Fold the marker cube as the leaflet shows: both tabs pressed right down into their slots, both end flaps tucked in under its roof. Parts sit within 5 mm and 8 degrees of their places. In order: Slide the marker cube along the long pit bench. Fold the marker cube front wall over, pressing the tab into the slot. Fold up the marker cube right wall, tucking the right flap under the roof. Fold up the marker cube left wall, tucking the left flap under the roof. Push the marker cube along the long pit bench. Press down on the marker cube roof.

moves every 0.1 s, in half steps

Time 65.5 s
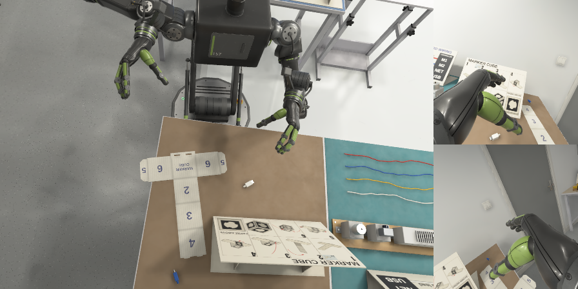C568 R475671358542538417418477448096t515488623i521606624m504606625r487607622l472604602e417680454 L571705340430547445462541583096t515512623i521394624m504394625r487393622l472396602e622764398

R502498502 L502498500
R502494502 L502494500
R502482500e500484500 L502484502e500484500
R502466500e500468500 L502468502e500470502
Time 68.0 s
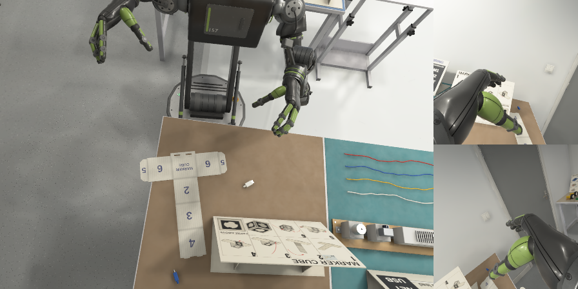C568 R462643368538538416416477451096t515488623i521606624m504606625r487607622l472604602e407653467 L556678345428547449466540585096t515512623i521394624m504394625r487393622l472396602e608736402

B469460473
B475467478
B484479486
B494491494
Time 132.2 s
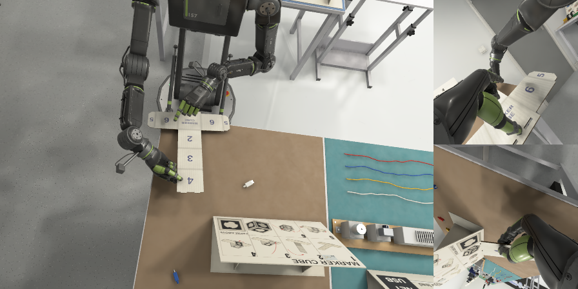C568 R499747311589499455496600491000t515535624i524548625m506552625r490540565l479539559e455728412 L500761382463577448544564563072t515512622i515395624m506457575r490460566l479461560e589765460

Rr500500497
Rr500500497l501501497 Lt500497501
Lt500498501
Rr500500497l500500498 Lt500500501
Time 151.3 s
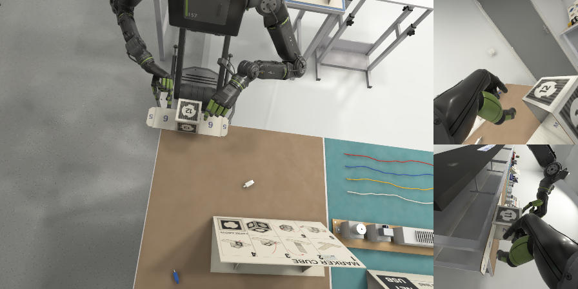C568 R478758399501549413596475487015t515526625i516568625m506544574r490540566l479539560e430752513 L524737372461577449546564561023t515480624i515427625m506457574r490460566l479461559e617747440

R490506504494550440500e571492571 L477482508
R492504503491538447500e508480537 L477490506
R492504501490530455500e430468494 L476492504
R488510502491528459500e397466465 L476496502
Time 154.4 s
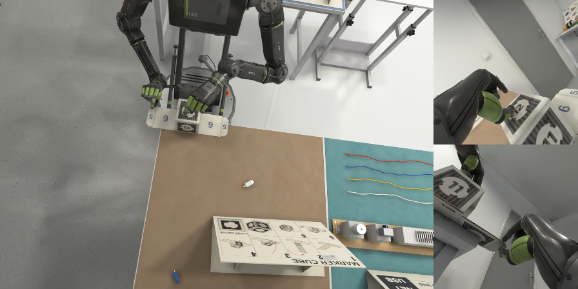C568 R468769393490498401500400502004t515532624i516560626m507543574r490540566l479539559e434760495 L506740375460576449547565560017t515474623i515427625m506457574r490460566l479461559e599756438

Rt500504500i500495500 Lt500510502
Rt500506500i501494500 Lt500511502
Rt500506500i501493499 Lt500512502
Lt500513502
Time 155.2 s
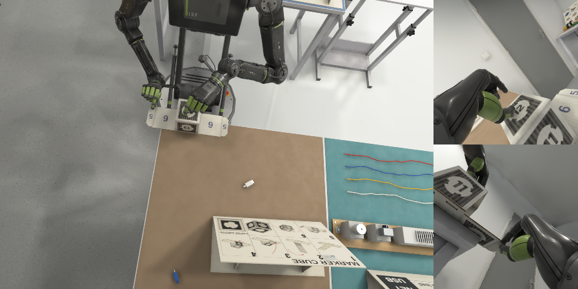C568 R467768393490499401511401500000t515539624i517552625m506544573r490540565l479539559e431759495 L506740375460576449547565560019t515475624i515427625m506457574r490460566l479461559e599756438

R502484500506500560500t502520492m500500497r500500497 Lt500517501
R504484499507500566500i500481491m500500497r500500497l501500497 Lt500518501
R506484499505500566500m500500497 Lt500518501
R506486499505500566500m500500497r500500497 Lt500519501
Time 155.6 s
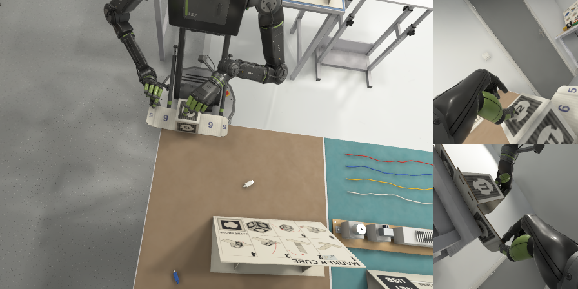C568 R468765393489499401554416495000t517539624i518552625m507544569r490540561l479539555e421752498 L506740375460576449547565560020t515476624i515427625m506457574r490460566l479461559e599756438

R506486499505498566500m500500497r500500497l500500498
R508490499506498568500 Lt500520501
R508494499506500568500t500519492m500500497r500501497l500501498 L502514498502500500500
R508496499507500566500 Lt501521501
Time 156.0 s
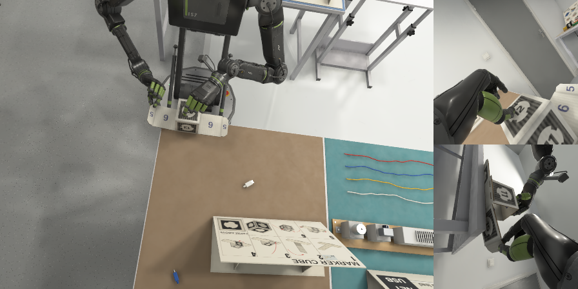C568 R469763393489498401588453491000t517539624i518552625m507544566r490540558l479540553e414746501 L506740375459576449547565560020t515477624i515427625m506457574r490460566l479461559e599756438

R510496498507500566500
R510498498507500566500t499519492m500501498r499501499l500501499 Lt501522501
R510498498507500566500
R510500498507500566500 Lt501522500
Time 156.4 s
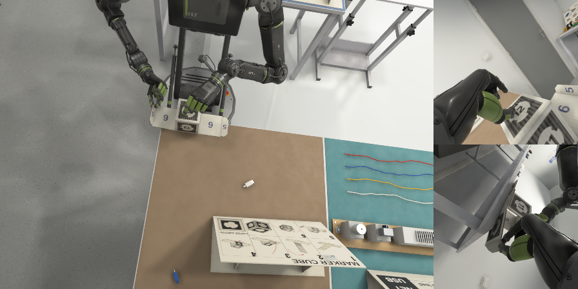C568 R471762393489498401599501489000t518539624i518552625m507544563r490541557l479541552e414744506 L506739375459576449547565560021t515478624i515427625m506457574r490460566l479461559e599756438

R510500498508500568500t499520492r500502499l500501499 Lt501523500
R508500499508500568500e536526508
R508500499507500564500e538528499
R506502497505500554500e533524494 Lt500524500
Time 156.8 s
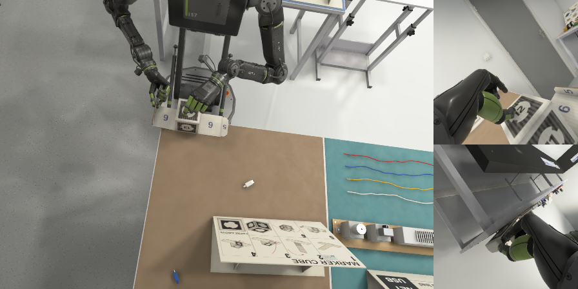C568 R472762393490498401587548490000t518539624i518552625m507545563r490543556l478542551e422749508 L506739375459576449547565560021t516478624i515427625m506457574r490460566l479461559e599756438

R504502497505500540500t499514495i502485494
R502502498504500522500t499505498i501495498
Rt499498500i500501500 Lt499524500
Rt497496500i499503500
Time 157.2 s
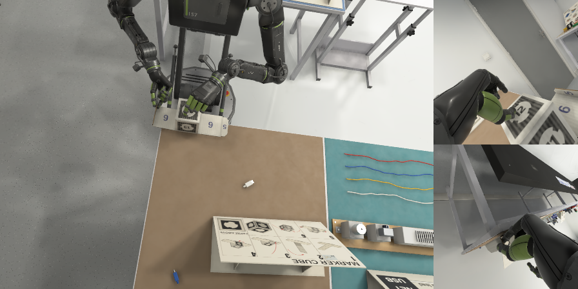C568 R473763393490499401576564491000t520539624i518553626m507545563r490543556l478542551e425751507 L506739375459576449547565560022t516479624i515427625m506457574r490460566l479461559e599756438

Rt497495500i499505500
Rt495490500i498512500m500499505r500498504l500498504
Rt494490499i497514499m500498507r500499504l500499503
Rt494492499i497513499m500499507r500498507l501498506
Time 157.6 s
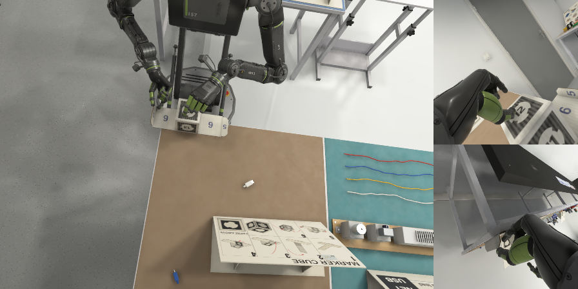C568 R473763392490499401576564492009t516529624i516563625m507543567r490541559l478540553e425751507 L506739375459576449547565560022t515479624i515427625m506457574r490460566l479461559e599756438

Rt498499500i499504500m500500503l500499503
Rt500502501i500499501m500500502r500500504l500500503
Rt501504501m500500502r500500502l500500502 Lt499524499
Ri500497500r500500502
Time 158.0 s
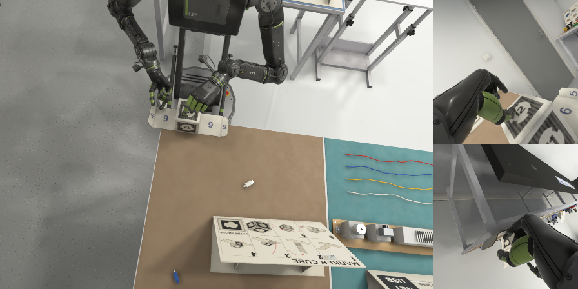C568 R473763392490499401576564491012t514528625i515566626m507543571r490541564l478540557e425751506 L506739375459576449547565560022t515479624i515427625m506457574r490460566l479461559e599756438

R502498500t501494500i500506500m500500502
R502498510t501491500i500508500m500500502r500500502l501500501
R503500520500500498500 Lt499523500
R503500530501500492500m499501502 Lt499522500
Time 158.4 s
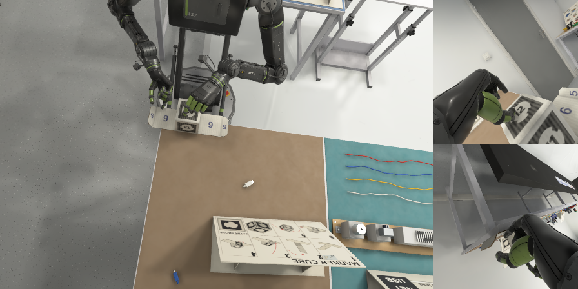C568 R473763395490499401577563491021t515521625i515572626m507543573r490541566l479540559e425751509 L506739375459576449547565560023t515479623i515427625m506457574r490460566l479461559e599756438

R504500534501502484500l500499501 Lt500521500
R504502524499504462500 Lt500520500
R506502509500504439500 Lt500519500
R504504501499504427500 Lt500518500
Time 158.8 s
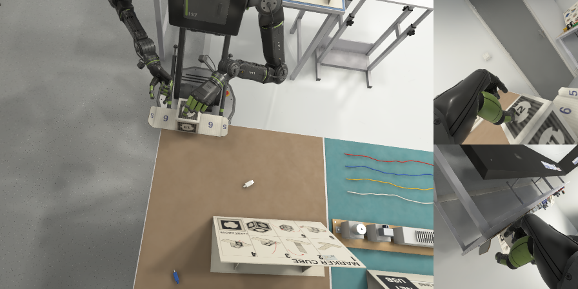C568 R474763400488502401591540490024t515520625i515574626m506544574r490541566l479539560e423746515 L506739375459576449547565560023t516479623i515427625m506457574r490460566l479461559e599756438

R504504499501504423500 Lt500517501
R504504499501504423500 Lt500516501
R504502499499504423500 Lt500516501
R504502499499504423500e481502473 Lt500516501
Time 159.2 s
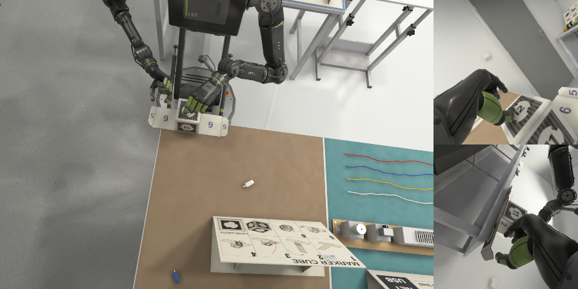C568 R475764400489508401598483487024t515520625i515574626m506544574r490541566l479539560e418744513 L506740375459576449547565560021t515478623i515427625m506457574r490460566l479461559e599756438

R504502499499504423500 Lt500516501
R502502498499506425500 Lt500516501
R504502499501506425500
R504502499501504423500e526526483
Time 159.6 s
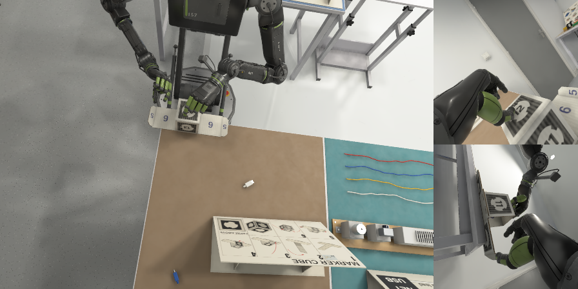C568 R475765400492514401572432485024t515520625i515574626m506544574r490541566l479539560e419747508 L506740375459576449547565560021t515478622i515427625m506457574r490460566l479461559e599756438

R504502499499504423500 Lt500515502
R504504499499506423500
R504504499501506423500
R504502499501504425500e546528494 Lt501515502
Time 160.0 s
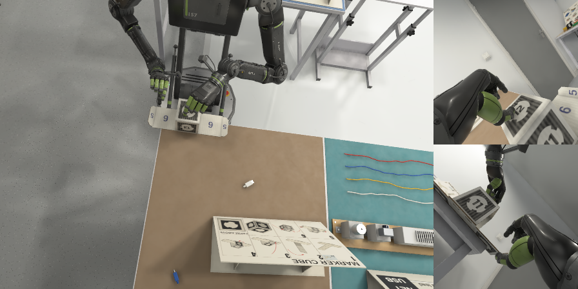C568 R476766401498516401522404484024t515520625i515574626m506544574r490541566l479539560e427753506 L506740375459576449547565560020t515477623i515427625m506457574r490460566l479461559e599756438

R504502499499504427500
R504504499500504439500 Lt501516502
R504504499500504455500 L500512498
R502502498502502477500 Lt500517502
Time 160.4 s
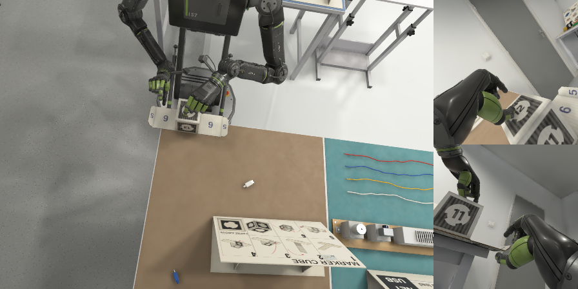C568 R477767401502514401477404485024t515520625i515574626m506544574r490541566l479539560e436758506 L506740375459576449547565560020t516477623i515427625m506457574r490460566l479461559e599756438

hold
Lt500518501
R498498498500500500500 Lt500518501
hold
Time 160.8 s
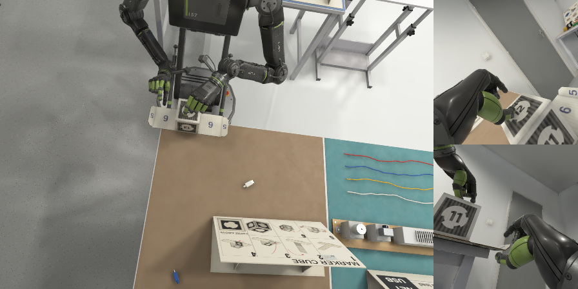C568 R477767401503515401474405485024t515520625i515574626m506544574r490541566l479539560e436758506 L506740375459576449547565560020t515477624i515427625m506457574r490460566l479461559e599756438

R499500496 Lt500519501
R499502484
R497500472
R495500462 Lt500520501
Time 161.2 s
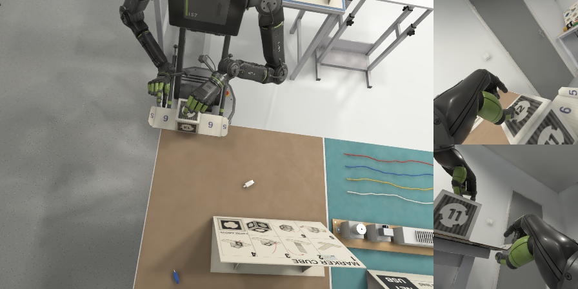C568 R476767397503515401474405485024t515520625i515574626m506544574r490541566l479539560e437759504 L506740375459576449547565560020t515477624i515427625m506457574r490460566l479461559e599756438

R495500458500500502500
R494496467500502512500e494504477
R493492481501502520500 Lt500521501
R490486492502500526500
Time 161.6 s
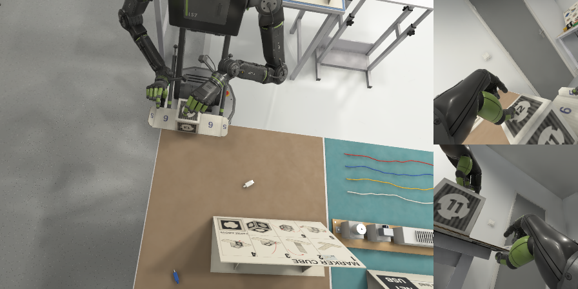C568 R475766391500515401484403485024t515520625i515574626m506544574r490541566l479539560e436759499 L506740375459576449547565560021t515478624i515427625m506457574r490460566l479461559e599756438

R492478499503500528500
R498466500503500518500 Lt500521501
R504456499
R510452498 Lt500521501
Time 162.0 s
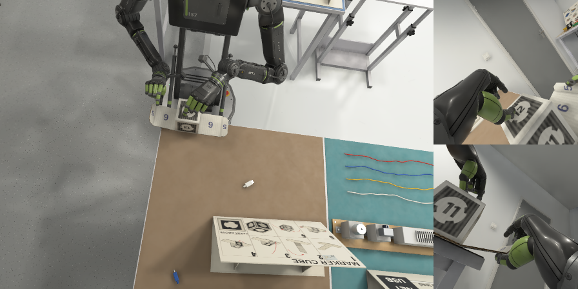C568 R474759391499517402494402483026t516518625i515574626m506544574r490541566l479539560e432757502 L506740375459576449547565560021t515478624i515427625m506457574r490460566l479461559e599756438

R516450497t500502500 Lt500522501
R522452496498500500500t499503499
R526460498
R526474498499498496500t500504499 Lt500522500
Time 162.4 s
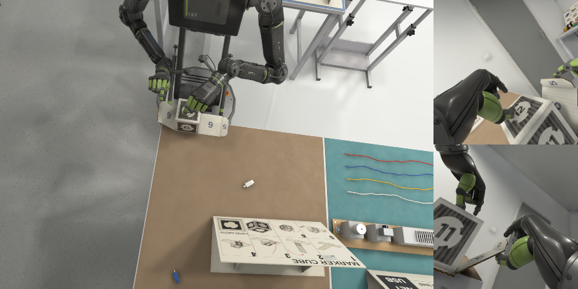C568 R479749391499517401494402484025t514519624i515574626m506544574r490541566l479539560e436758503 L506739375459576449547565560021t515478624i515427625m506457574r490460566l479461559e599756438

R524488496499498492500
R518502497498500490500t501503500
R516510497500500490500 Lt500522500
R516512497e507506491
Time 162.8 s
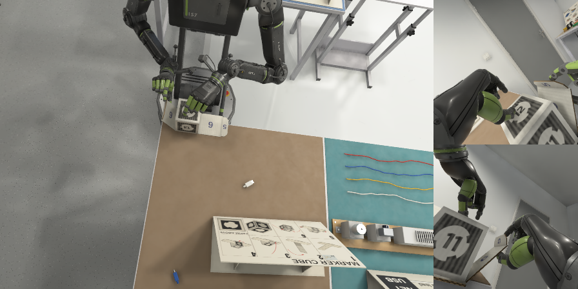C568 R483750391500516401487402484023t513522624i515575626m506544575r490541566l479539560e440760503 L506739375459576449547565560022t515478624i515427625m506457574r490460566l479461559e599756438

R516512497500500502500t503500500 Lt500523500
R513512496502500510500i500497499
R513512496502500512500
R514514498502500510500t502499501i500496500
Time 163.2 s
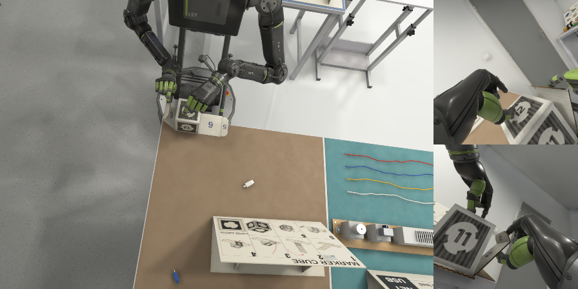C568 R485752390499516401493402484023t514522624i515576625m506544575r490541566l479539560e441761501 L506739375459576449547565560022t515478624i515427625m506457574r490460566l479461559e599756438

R516514497501500508500t501500500i500498500
R515508495502498510500t501505499i501493499m500500499r500500499l500501499
R515502495503498516500t502510498i502487498m500500497r500500497l501500497
R515500495503500520500t503512498i502484498
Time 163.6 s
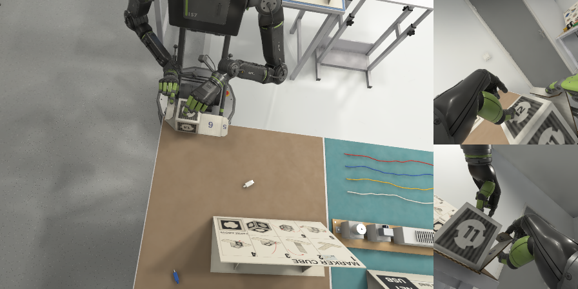C568 R488753390497517402503402483020t513525623i515575625m506544573r490541565l479539558e441761501 L506739375459576449547565560022t515479624i515427625m506457574r490460566l479461559e599756438

R516498497504500522500t503511498m500500497r500500497l501501497
R514496498503500516500t503509499i501489498m500500497r500500497l501501497
R512496498499500508500t503505500i500493499m501500497r500500497
R510494498500500498500t503503500i500496499m501500497r500500497l500500498 Lt500523500
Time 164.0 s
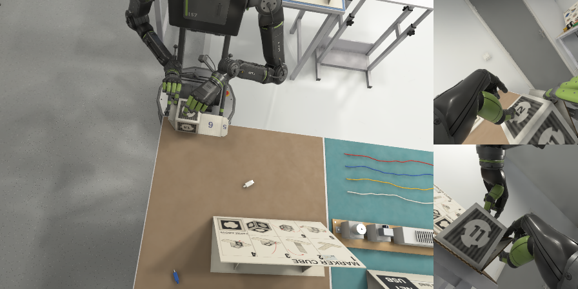C568 R491753390495518402513403482016t512526624i516570625m506544569r490540561l479540555e443761501 L506739375459576449547565560022t515479624i515427625m506457574r490460566l479461559e599756438

R508492497498500488500t504502500i500498500m500500498
R504490497497500480500t504500500i500499500m499500500r499500500
R502488498494500479500t505497500i500503500m500500504r500500503l501499502
R500488498495500483500t505491500i499509500m500500506r500500504l500499505
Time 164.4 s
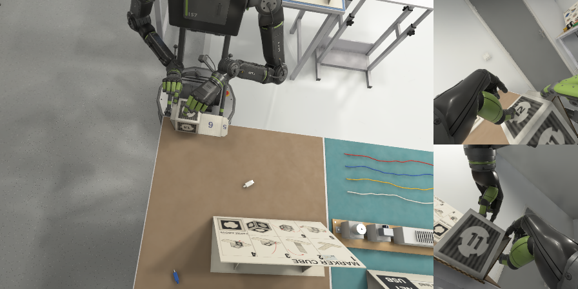C568 R491751390498516401500401484023t511520624i516573625m506544570r490540562l479539555e445762501 L506739375459576449547565560022t515479624i515427625m506457574r490460566l479461559e599756438

R500488498496500487500t505492500i499509500r500499503 Lt499524499
R498490498494500491500t505493500m500500503r500500502
R494494499t506495500i500502500r500500502l500500502
R487496498 Lt500522500
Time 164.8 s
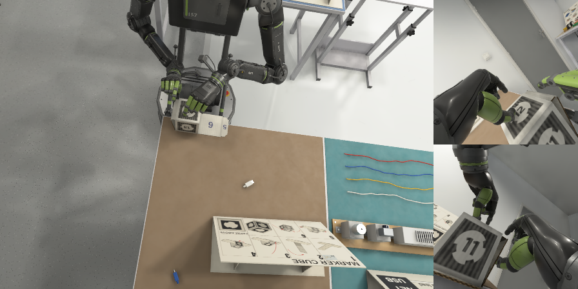C568 R490749390498513401496401487036t514512624i515580625m506544574r490540565l479539559e444762500 L506739375459576449547565560023t515480623i515427625m506457574r490460566l479461559e599756438

R482496499500500498500r500500502 Lt500520500
R480496501t503500501 Lt500519500
R480494501t499502501 Lt500518500
Rt498503500 Lt500517500
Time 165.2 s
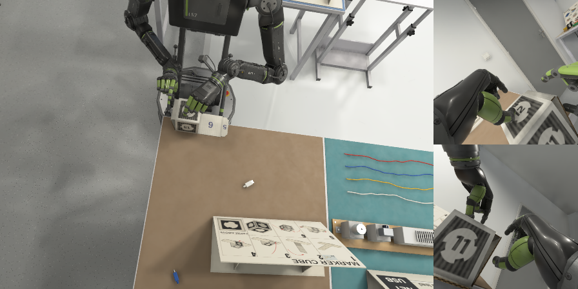C568 R486748390499513401495401487036t517511625i515580625m506544574r490540566l479539560e441761501 L506740375459576449547565560023t515479623i515427625m506457574r490460566l479461559e599756438

R496498499 Lt500516501
Lt500515501
Rt499500500 Lt500515501
hold
Lt500515501
R498500498
R497502496 Lt500514502
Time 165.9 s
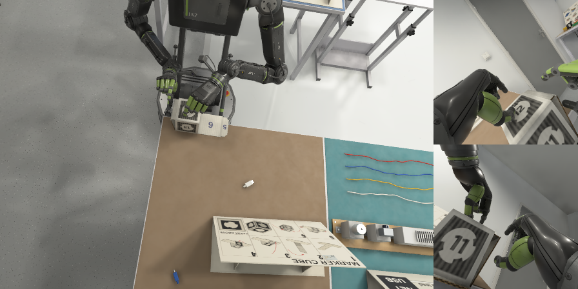C568 R486748390498513401495401487034t515513624i515580625m506544574r490540566l479539560e441761501 L506740375459576449547565560022t516478622i515427625m506457574r490460566l479461559e599756438

hold
Lt500514502
hold
hold
R500498498500496502500t500505500i500495500 L504508499t500503502i500505500
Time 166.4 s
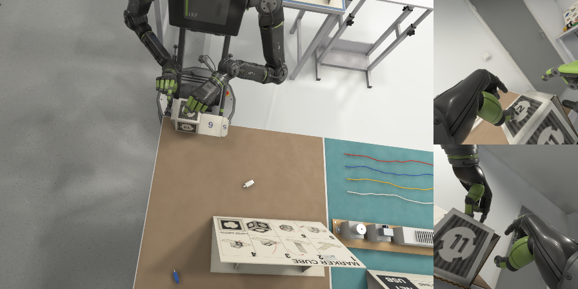C568 R486748390498513401495401487034t515513624i515580625m506544574r490540566l479539560e441761501 L506740375459576449547565560021t515478623i515427625m506457574r490460566l479461559e599756438

R498498498503492506500 L508502501498500500500t499501502
R495496497504486511500i500495500 L515492505494502499500t499500502
R495494497505480515500t500504500i500496500e443480486 L526484510490502500500t498502501i500501500
R493490495506474523500t500507499i500492499m500500499r500500499l500500499 L537482514486504498500t500495499i501506499
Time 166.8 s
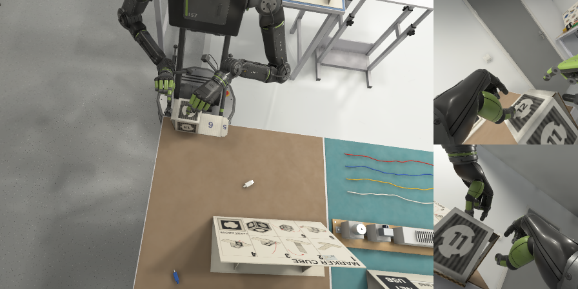C568 R485748390507515401504401485026t515518624i515575625m506544574r490540566l479539560e433758499 L509738376459574447547567557018t515477625i515431625m506457574r490460566l479461559e603755440

R491490495507468531500t500502500i500499500m499500500r500501500l501500500 L544490519481508497500t501488497i502512497m500500497r500500497l500500497
R491490493509464539500t501507499i501492499m500500499r500500499l500500499 L550502520476510492500t500498500i499500500m500500501r500500501l501500500
R490488492511462543500t500498500i500503500m500500501r500500501l501500500 L554514521474512488500i499495501m500500501r500500501l500500501
R492486491512464547500 L556520521475516486500
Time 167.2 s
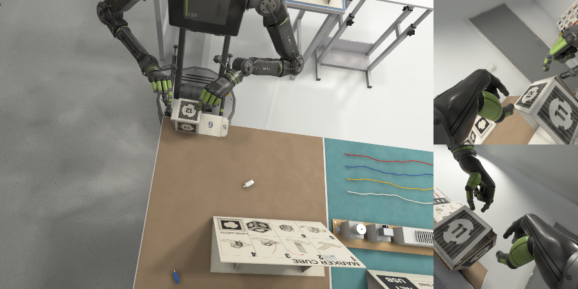C568 R484746388526527407535408483018t516524624i516569625m506544573r490540566l479539559e413748493 L520738380459567438555573542012t515472624i515435625m506457574r490460566l479461559e619749448

R494482491513466549500 L556524521475516486500
R500480488513472549500 L554528521477516486500
R506478487512476547500 L549532526481518485500
R514474485513482540500 L546534531483520487500
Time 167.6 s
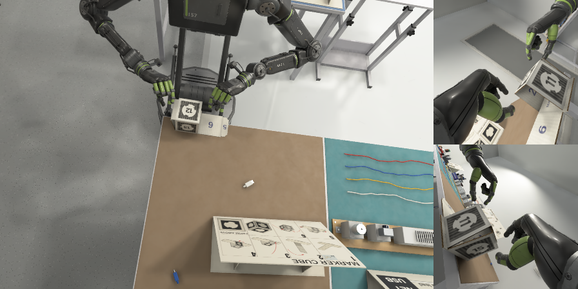C568 R485743386532546417568428486024t515520624i515574625m506544574r490540567l479539559e403739485 L531744384457560433566572522015t515474624i515432625m506457574r490460566l478461560e634738459

R518472487514490532500 L542538533486522492500
R520472484518504521500 L538540534487520496500
R521472482524518510500 L534542533488518502500
R525474481526526496500 L531544529490516510500
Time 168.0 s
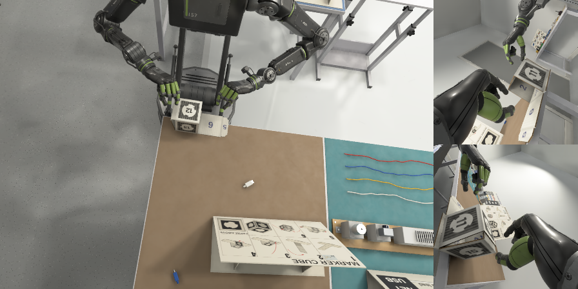C568 R488737383522562424579443476024t515520624i515574625m506544575r490540567l479539559e417752478 L539752392449555434570571504015t515474624i515432625m506457574r490460566l478461560e639732471

R529478481527532483500e626568464 L528544523487512517500
R533484480528532475500e633556471 L523546516483502529500
R537488481525530469500e622540477 L518548509481490540500e404584578
R538494483523524470500e586522479 L511550506478474548500
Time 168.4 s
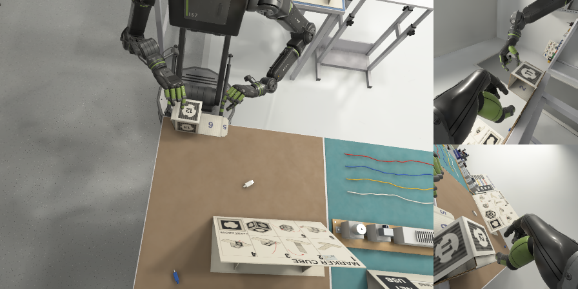C568 R495734379518572433559438448024t515520624i515574625m506544575r490540567l479539559e443764471 L545762395438534429554584493015t515474624i515432625m506457574r490460566l478461560e627744486

R536498484520520472500e553508479 L505548503479462554500
R530500485518516475500e531502482 L498542502481450556500
R524502488514514475500e524502488 L494534499487440553500e346548537
R517500491509510482500e515502493 L492524499496436549500e376528524
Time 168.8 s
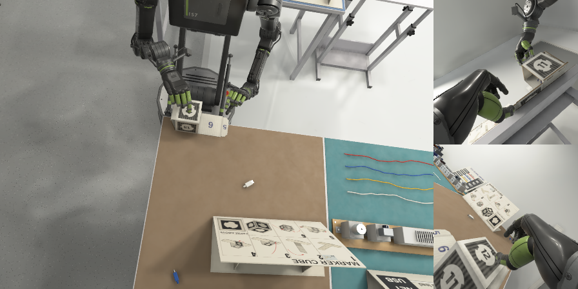C568 R502734376524576440541436435024t515520624i515574625m506544575r490540567l479539559e452765467 L547769396455505411524597494015t515474624i515432625m506457574r490460566l478461560e594758498

R511500494506508489500e507502495 L491512497506442544500e403514517
L493504497507464527500e441504510
R502502500502500498500 L497502496504486510500
L500500498
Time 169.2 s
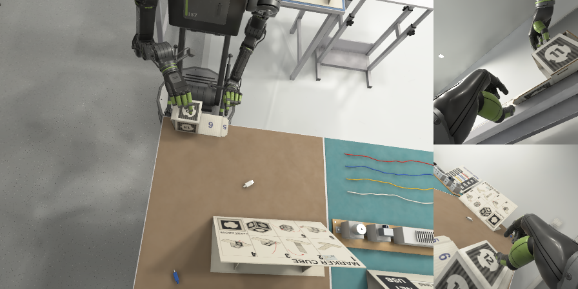C568 R504734376528577442533436431024t515520624i515574625m506544575r490540567l479539559e453765466 L547772395488500401500600500015t515474624i515432625m506457574r490460566l478461560e580760501

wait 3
L498498498
hold
L498498498
hold
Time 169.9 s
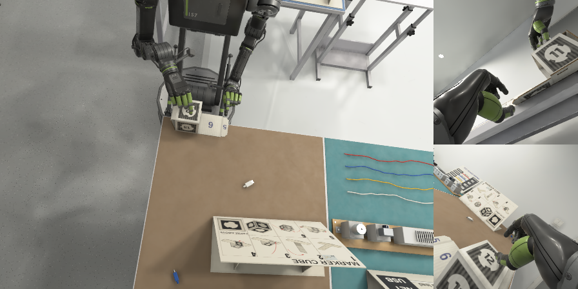C568 R504735376528577442533436431024t515520624i515574625m506544575r490540567l479539559e453765466 L546772395488500401500600500015t515474624i515432626m506457574r490460566l478461560e580760501

L500498498
hold
R499504496 L499498492t500497500i500503500
R497514492498500498500e481500509 L497496482500498500500t501491498i501508498m500500498r500500498l501500498e511506482
R497520492e472498513 L495494470t500497500i500502500m499500500r500500499l501500500e519510470
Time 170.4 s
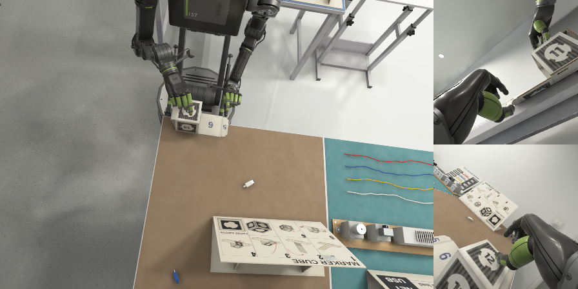C568 R504736375528576442533435431024t515520624i515574625m506544575r490540567l479539559e452765467 L546771393488500401499600500011t515472624i516434625m506457574r490460566l478461560e581761499

R499518496498498498500e473498511 L496496466t501492498i501507498m500500499r500500499l501500499e520512466
R500514498e481498507 L496498466t499501500i499499500m500500501r500500501l500500501e517510467
R500512498t500499501e489500506 L497500470t500493498i501508498m500500499r500500499l500500499e513508469
R502512498e497500507 L498500478t499500501i499500501m500500501r500500501l500500501e508506478
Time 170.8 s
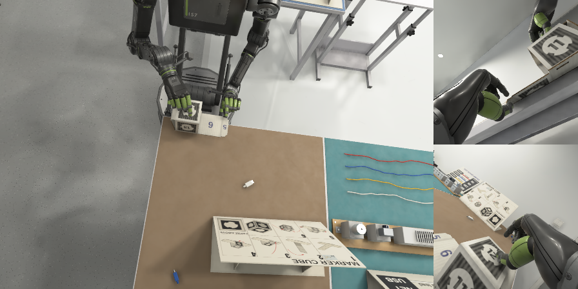C568 R504738375529575441533434432020t516524623i515574625m506544575r490540567l479539559e447765468 L545771387489500401500600500005t515467623i516438624m506457574r490460566l479461559e584763492

Rt499495501e501500504 L500500488
R501508496 Lt499501502i499499502
Rt500491501 Lt500498501i500503501
Rt500490502 Lt500496500i500504500
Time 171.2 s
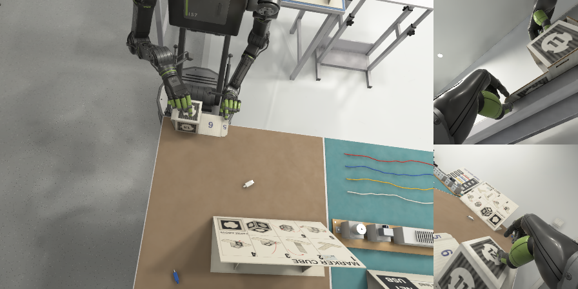C568 R504739375529575441533434432018t515526623i515574625m506544575r490540567l479539559e447765469 L545771385489500401500600500003t515466624i515439626m506457574r490460566l479461560e585763490

Rt500489502 Lt500495500i501506500
Lt500495500i501506500
Rt499488502 Lt500496500i501506500
Rt499487501 Lt500495500i501505499
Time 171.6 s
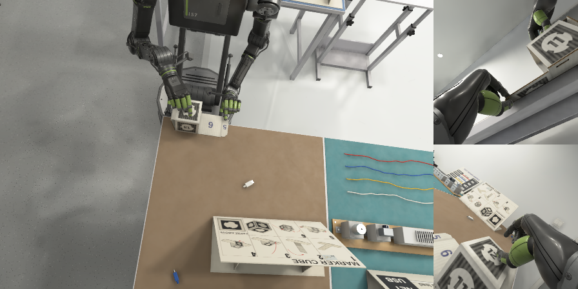C568 R504738375529575441533434433019t515525624i515574625m506544575r490540567l479539559e447765469 L545771385489500401500600500000t515461625i516445626m506457574r490460566l479461560e585763490

Rt499486501 Lt501494498i501507497m500500499r500500499l500500499
Rt499485501 Lt501487495i502514494m500500497r500500497l500500497
Rt499484501 Lt502480491i503521491
L498498498501498492500i504520491m500500497r500500497l501500497
